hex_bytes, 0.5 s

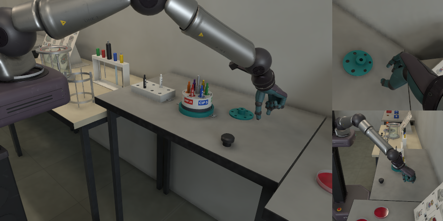R 347 380 779, 2 100 2, 81 -3 59, 25, tips 15 19 124, 15 75 125, 6 43 74, -10 40 66, -21 39 60. Base. Camera 422, 1 43 90, 100 -2 0

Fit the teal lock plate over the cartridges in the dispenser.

A6E8017507FF80281FBE4800800800800800800800800800800800800800800800800800800
